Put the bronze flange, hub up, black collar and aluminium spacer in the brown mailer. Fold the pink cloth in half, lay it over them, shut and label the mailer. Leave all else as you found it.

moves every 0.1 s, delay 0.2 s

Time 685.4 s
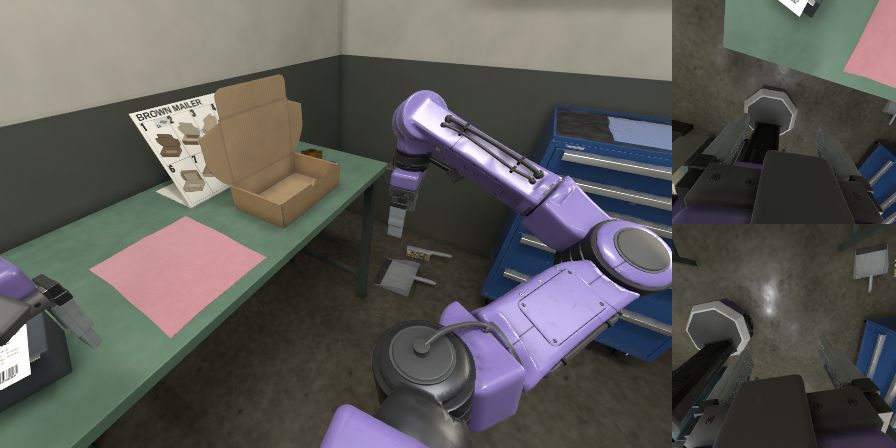C537 R536593376500600500545500589094e587565315 L424575283500600500545500589094e421528200 E436537

hold
R500498500 L500498500
R500494500e500495500 L500495500e500495500
R500489500e500489500 L500489500e500489500
R500482500e500482500 L500482500e500481500
R500475499e500475500 L500475499e500475500
R500469499e500470500 L500469499e501471500
R500464499e499466500 L500464499e502469500
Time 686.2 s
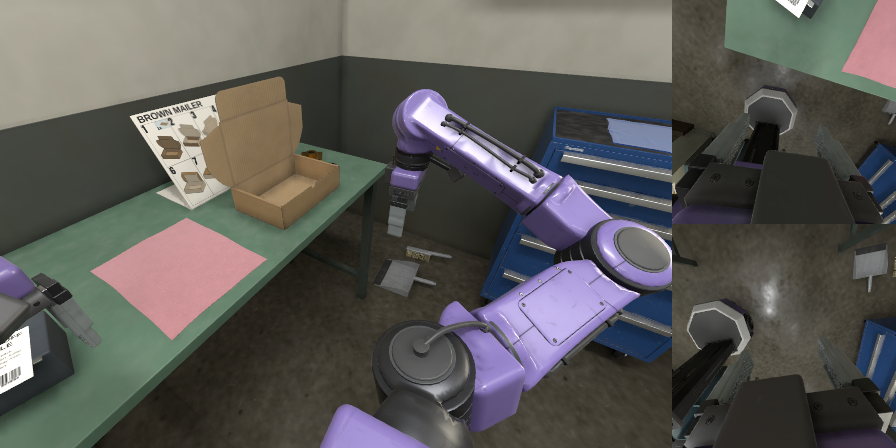C537 R536593376500600500545500589094e587565315 L424575284500600500545500589094e421528200 E436537

R500465500e499467500 L500465500e502469500
R500467500e499468500 L500467500e501470500
R500469500e500470500 L500470500e500470500
R500470500e500470500 L500470500e500470500
R500471500e500471500 L500471500e500470500
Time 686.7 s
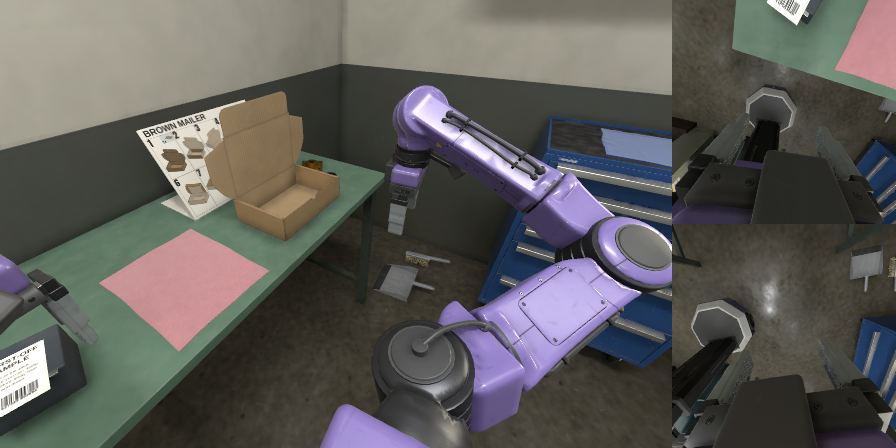C537 R536591376500600500545500589094e587563315 L424573283500600500545500589094e422526200 E436537

R500470500e500470500 L500470500e500470500
R500471500e500471500 L500471500e499470500
R500468500e500469500 L500468500e500469500
R500470500e500470500 L500470500e500469500
R500469499e500469500 L500469499e500469500
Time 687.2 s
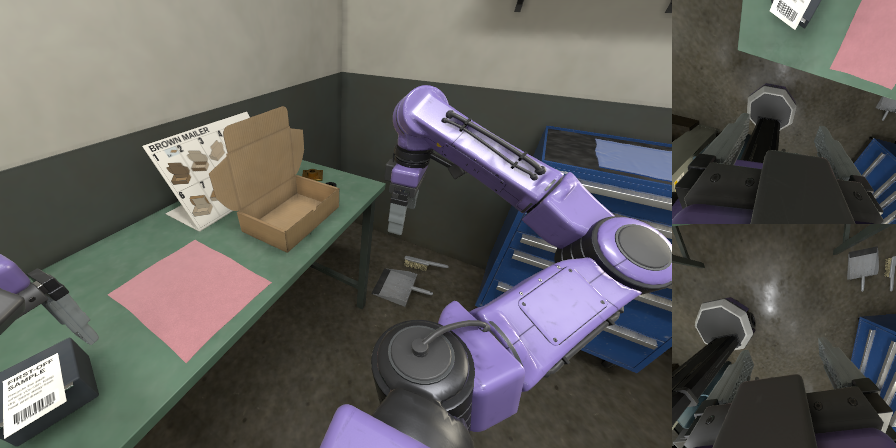C537 R536591376500600500545500589094e587564315 L424573284500600500545500589094e422527200 E436537

R500470499e500469500 L500470499e500470500
R500470499e500470500 L500470499e500470500
R500471500e500471500 L500471500e500471500
R500470500e500471500 L500471500e500471500
R500471500e500471500 L500471500e500471500
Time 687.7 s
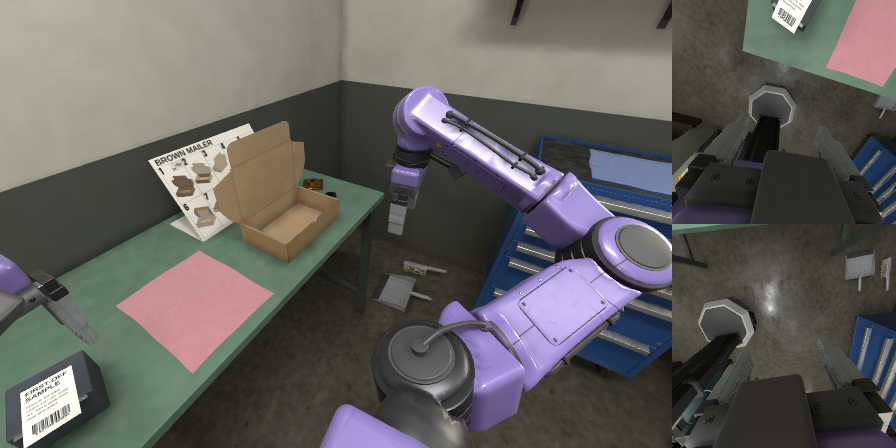C537 R536591376500600500545500589094e587564315 L424573283500600500545500589094e422528200 E436537

R500471500e500471500 L500471500e500471500
R500471500e500471500 L500471500e500471500
R500473500e500472500 L500473500e499471500
R500476500e501474500 L500476500e497472500
R500482500 L500482500e497478499
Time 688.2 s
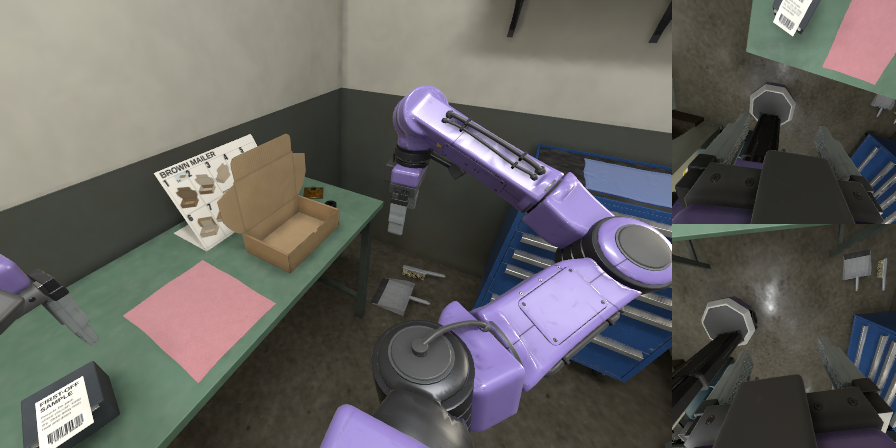C537 R536591376500600500545500589094e587564315 L424573283500600500545500589094e422527200 E436537

R500489500 Le498486499
hold
R499497499
L500498499
hold
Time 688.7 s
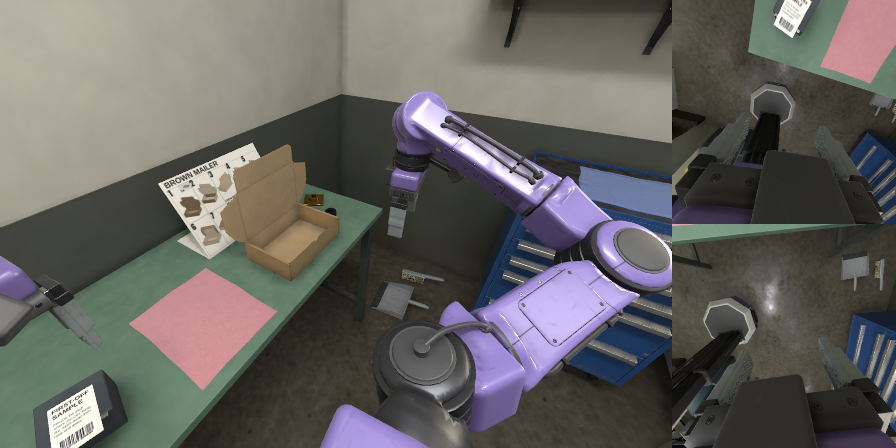C537 R536593376500600500545500589094e587565315 L424576284500600500545500589094e421528200 E436537

hold
hold
hold
B500500497
B500500490
B500500481
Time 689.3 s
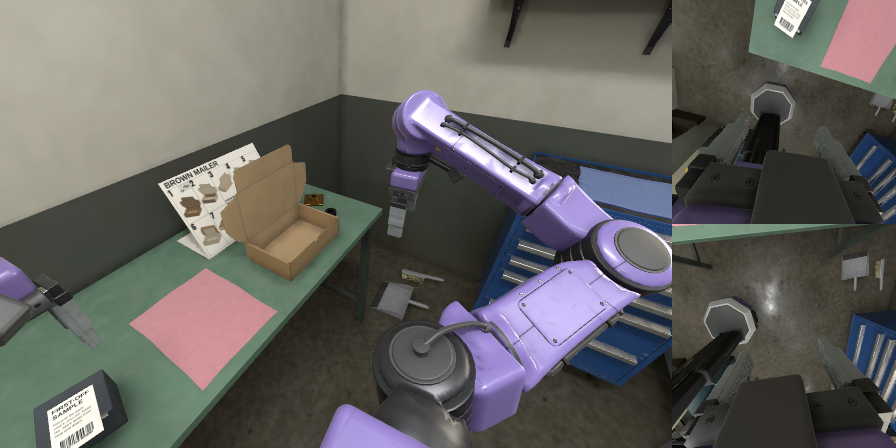C537 R536593376500600500545500589094e587565315 L424575283500600500545500589094e421528200 E436537

B500500471
R502500500 L501500501 B500500463
B500500455
R502500500 B500500447
B500500440
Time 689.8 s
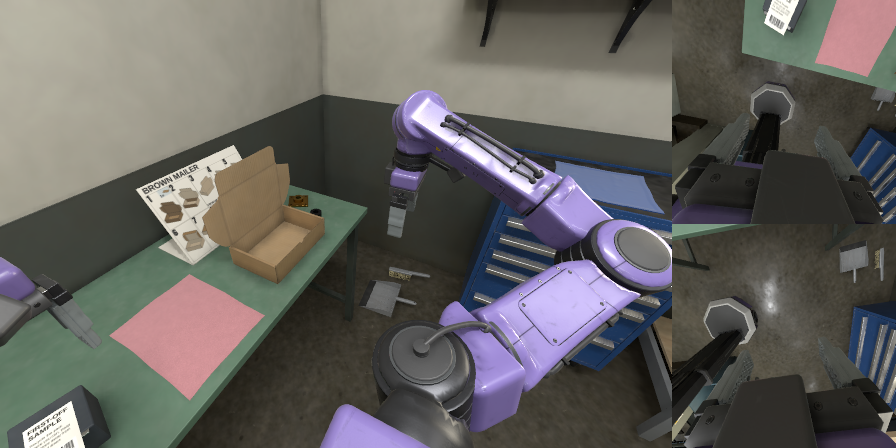C537 R536593376500600500545500589094e588565315 L424575283500600500545500589094e421528200 E436537

L501499500 B500500433
B500500428
R501500500 B500500422
B500500418
B500500414
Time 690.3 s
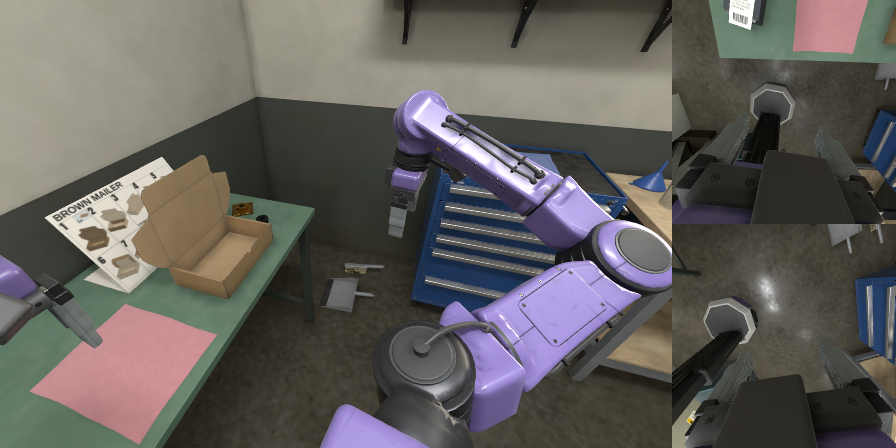C537 R536593376500600500545500589094e588565315 L424575284500600500545500589094e421528200 E436537

R501499499 L500500500 B500500412
R501499499 B500500410
B500500409
B500500409
B500500410
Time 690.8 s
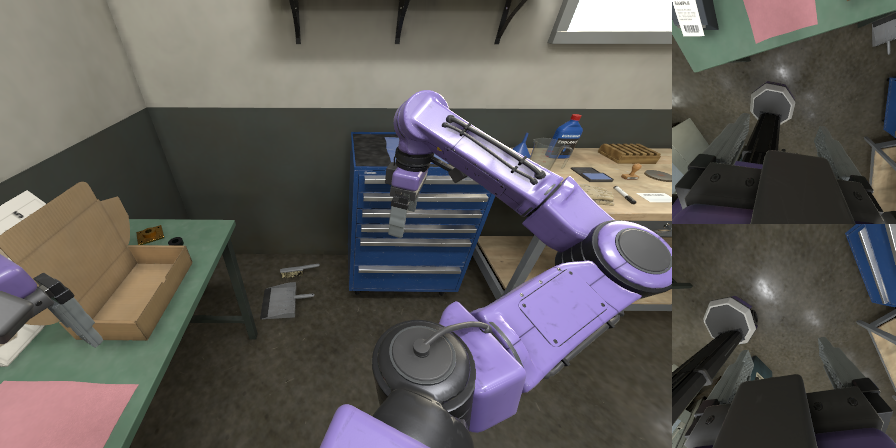C537 R536593376500600500545500589094e588565315 L424575284500600500545500589094e421528200 E436537

B500500413
B500500415
B500500419
B500500423
B500500429
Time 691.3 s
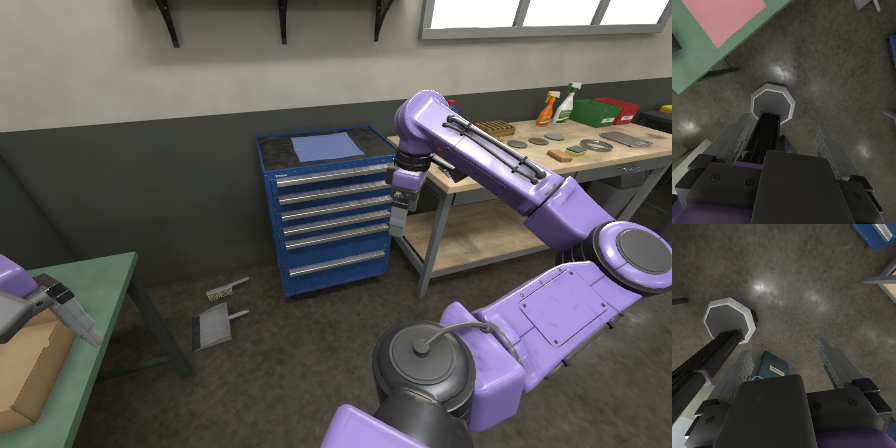C537 R536593376500600500545500589094e588565315 L424575284500600500545500589094e421528200 E436537

B500500435
B500500442
B500500450
R498500499 B500500458
B500500466
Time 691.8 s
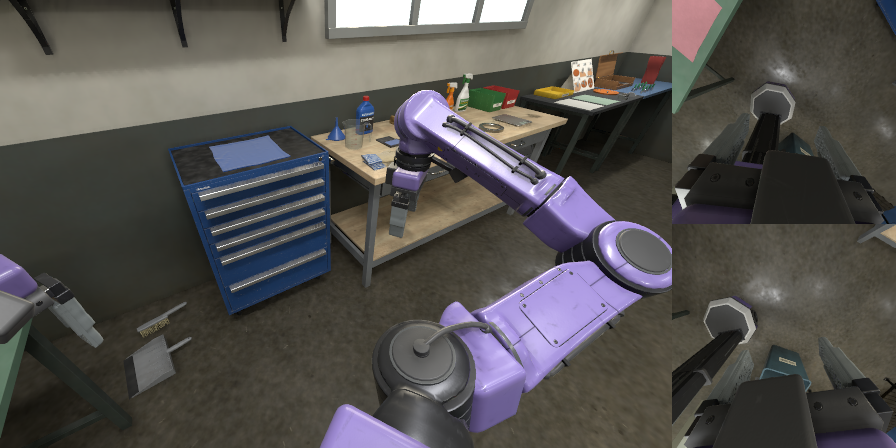C537 R536593376500600500545500589094e587565315 L424575284500600500545500589094e421528200 E436537

L499500499 B500500474
R498499500 B500500483
R498499500 L499500498
B503500498
B509500500
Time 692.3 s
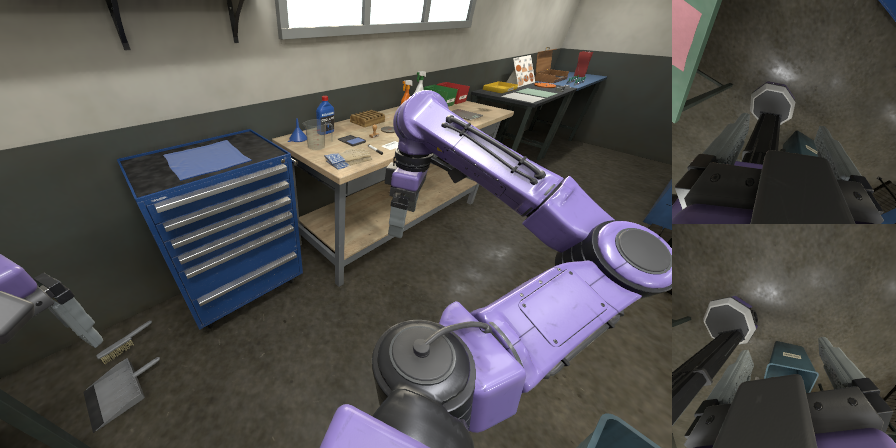C537 R536593376500600500545500589094e587565315 L424575284500600500545500589094e421528200 E436537

B517500500
B524500499
B531500499
B539500498
B546500497
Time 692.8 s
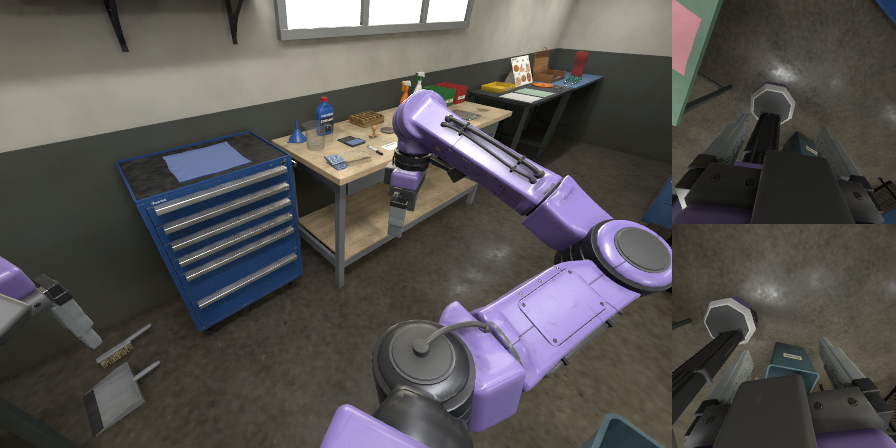C537 R535593376500600500545500589094e585565316 L424575284500600500545500589094e419528201 E436537

B551500496
B556500496
B562500496
B567500496
B571500495
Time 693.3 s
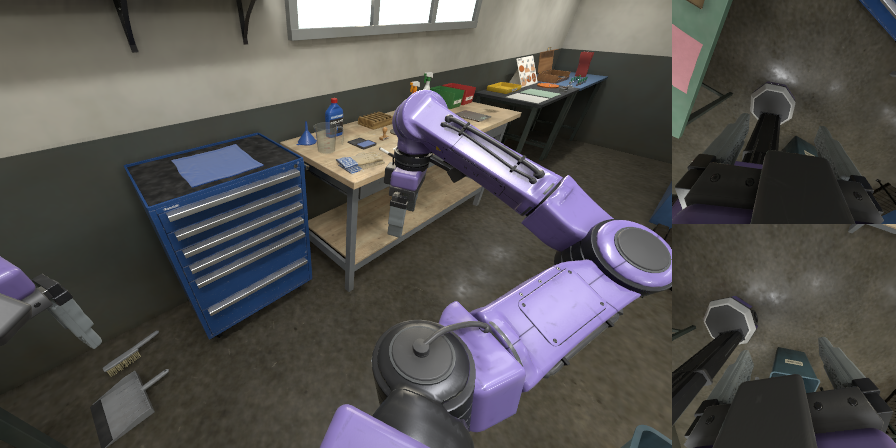C537 R536593376500600500545500589094e587565315 L424575283500600500545500589094e421528200 E436537

B574500495
B577500495
B578500495
B579499495
B580499494
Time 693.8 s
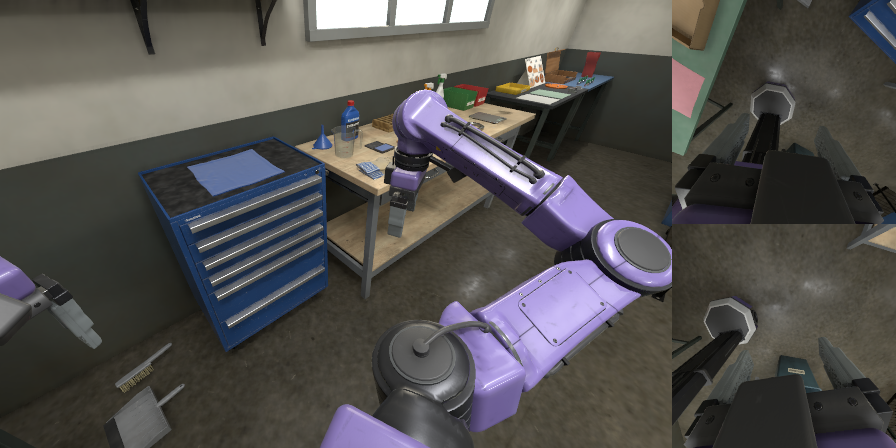C537 R536593376500600500545500589094e587565315 L424575283500600500545500589094e421528200 E436537

B580500496
B578500497
B576500496
B574499495
B571500496
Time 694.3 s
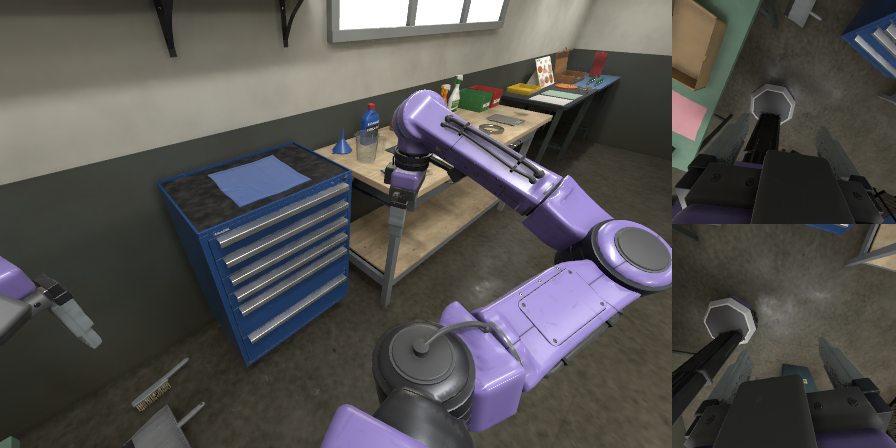C537 R536593376500600500545500589094e587565315 L424575283500600500545500589094e421528200 E436537

B566500496
B561500497
B556500496
B551500497
B545500497
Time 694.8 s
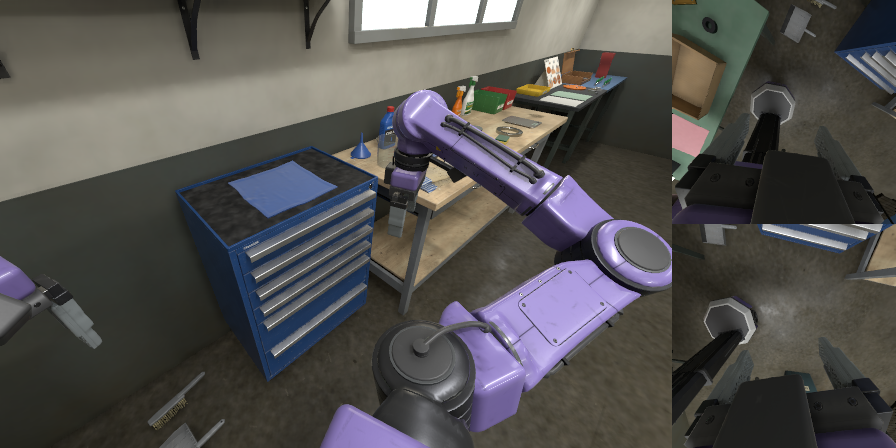C537 R536593376500600500545500589094e588565315 L424575283500600500545500589094e422528200 E436537

B538500497
B531500498
B524500498
B516500499
B509500500
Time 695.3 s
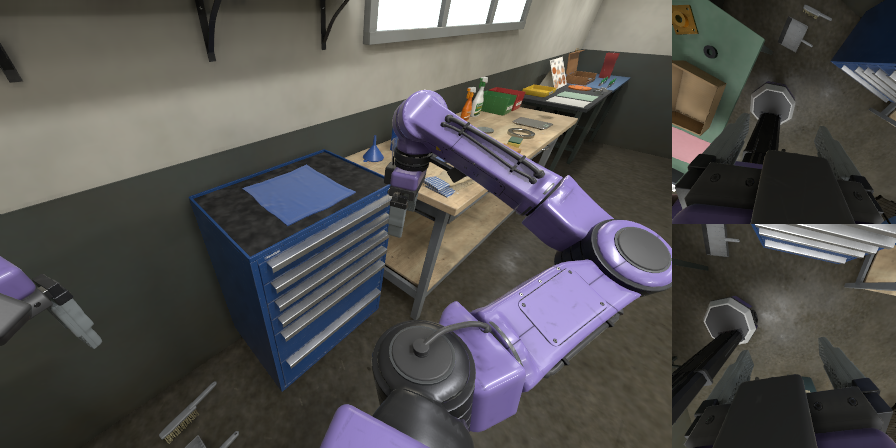C537 R536593376500600500545500589094e588565315 L424575283500600500545500589094e422528200 E436537

B503500502
B500500507
B499500515
B500500524
R498500500 L498500499 B500500531
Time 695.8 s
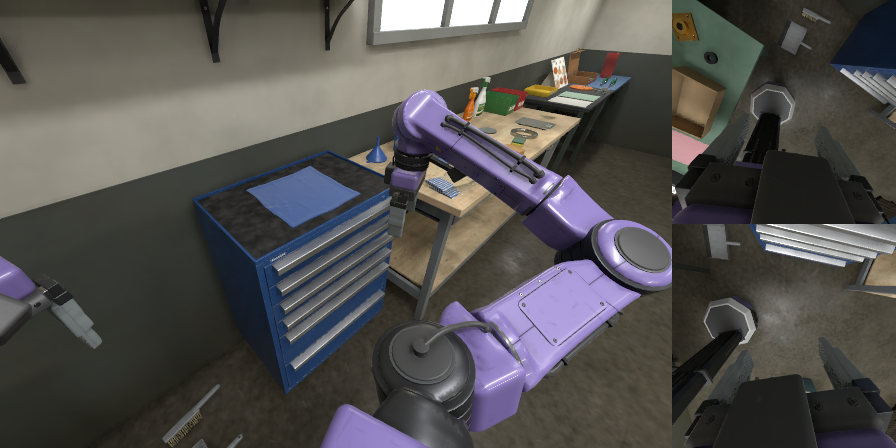C537 R536593376500600500545500589094e587565315 L424575283500600500545500589094e421528200 E436537

R497500500 B500500537
B500500543
B500500550
B500500556
R499499500 L499500499 B500500563
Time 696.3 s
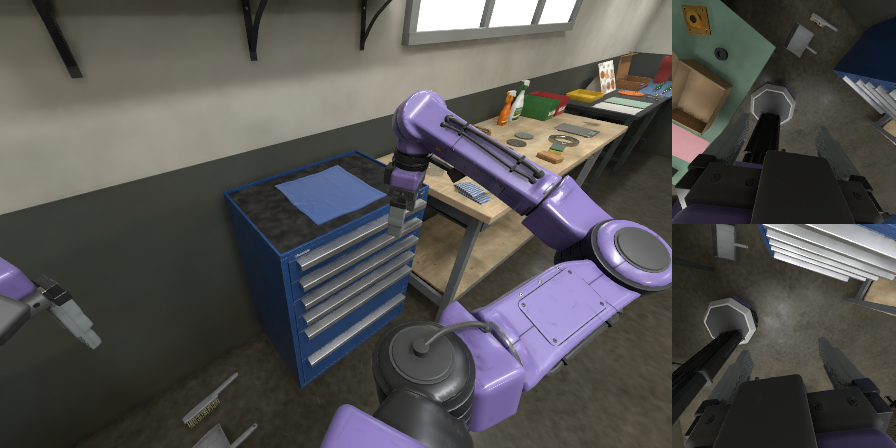C537 R536593376500600500545500589094e587565315 L424575283500600500545500589094e421528200 E436537

B500500568
R498500500 B500500573
B500500577
R499500499 B500500581
B499500585
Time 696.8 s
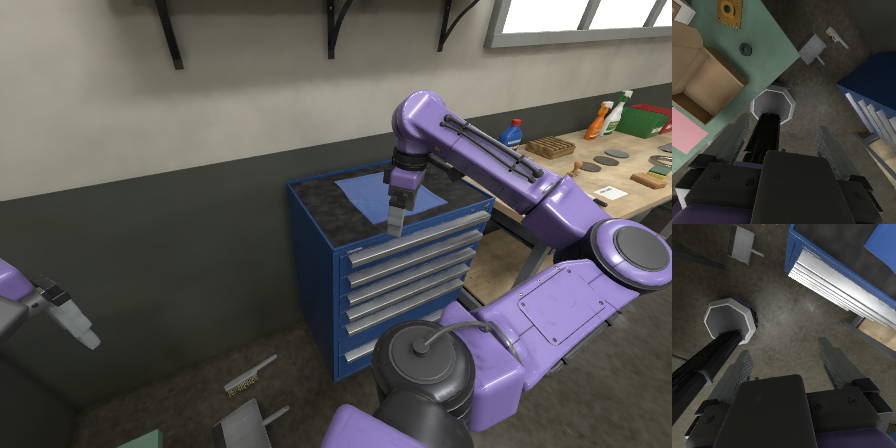C537 R535593376500600500545500589094e587565315 L424575283500600500545500589094e421528199 E436537

B499500587
B500500590
B500500591
L499500499 B500500593
B500500593
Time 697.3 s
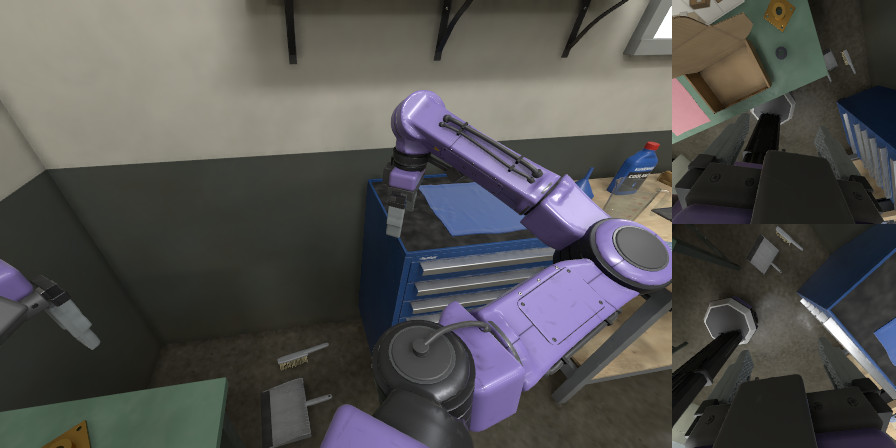C537 R535593376500600500545500589094e587565316 L424575283500600500545500589094e421528200 E436537

B500500593
B500500592
B500500591
B500500589
B500500586
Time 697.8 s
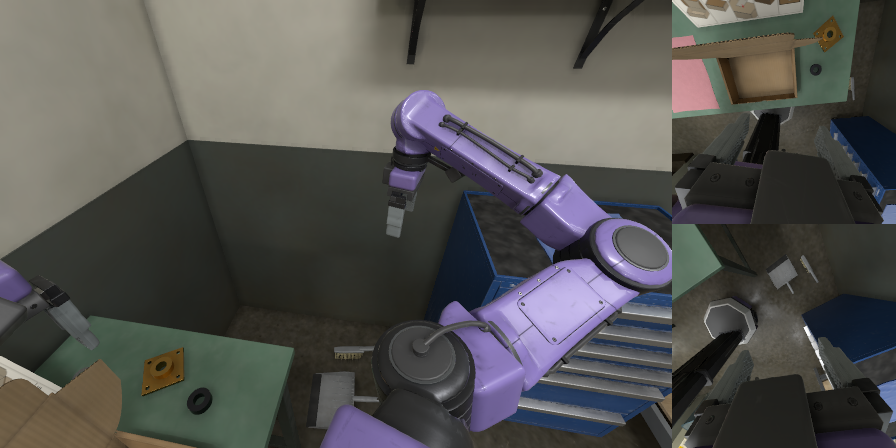C537 R535593376500600500545500589094e587565316 L424575283500600500545500589094e421528199 E436537

B500500582
B500500578
B500500574
B500500570
L501500500 B500500564
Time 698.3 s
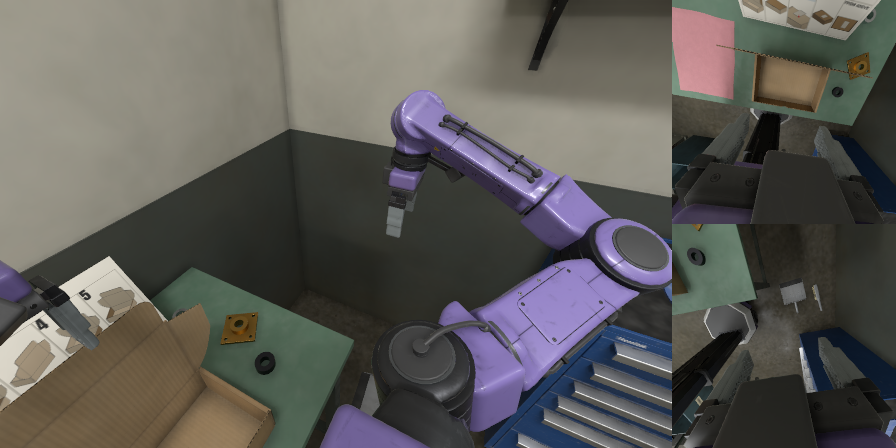C537 R535593376500600500545500589094e587565316 L424575283500600500545500589094e421528199 E436537

B500500558
R501500500 B500500552
B500500546
R502500500 B500500539
B500500531
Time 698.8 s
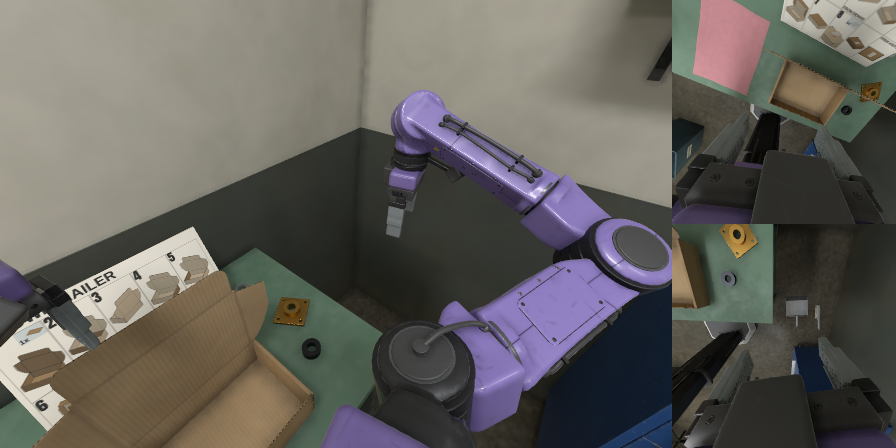C537 R535593376500600500545500589094e587565316 L424575283500600500545500589094e421528200 E436537

L501499501 B500500524
B500500517
R502500499 B500500509
hold
hold
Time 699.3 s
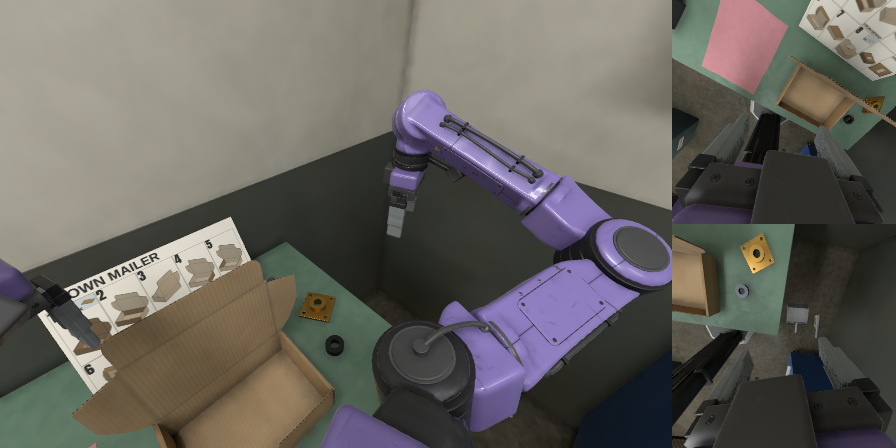C537 R535593376500600500545500589094e587565316 L424575283500600500545500589094e421528200 E436537

hold
hold
hold
E502501
E516505
E543514
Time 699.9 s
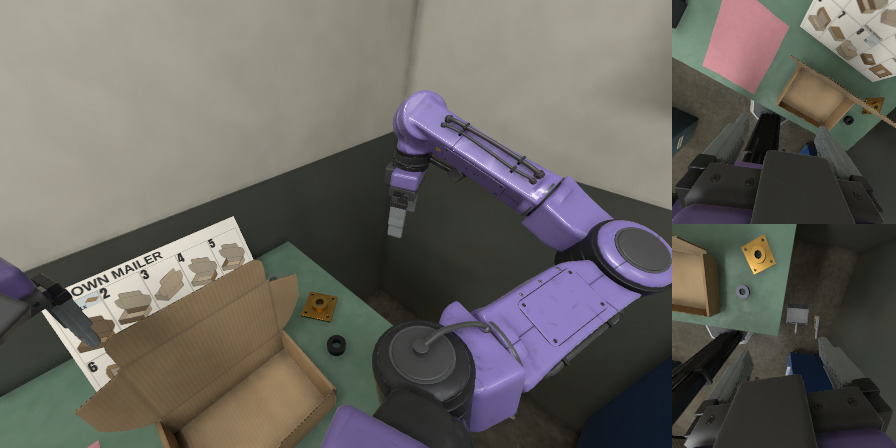C537 R536593376500600500545500589094e587565315 L424575283500600500545500589094e421528200 E436537

E578526
E612538
E637547
E651551
E651551
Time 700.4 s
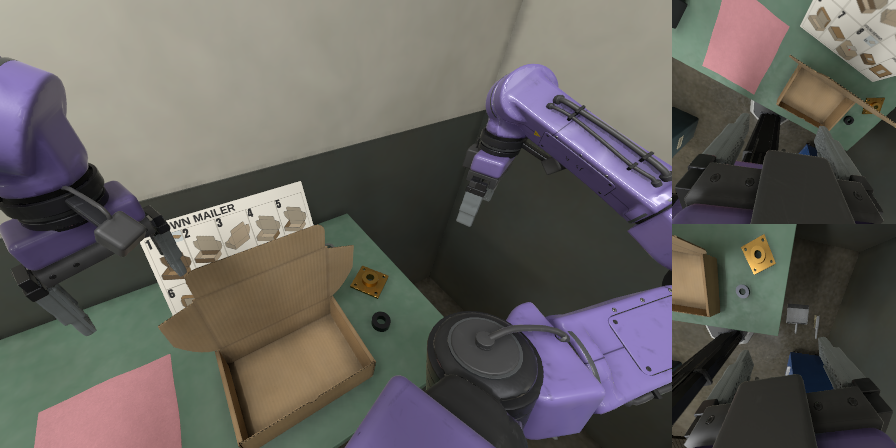C543 R579591359500600500570500572094e610563285 L444573305500600500570500572094e416526226 E454543

E638546
E612538
E576526
hold
hold
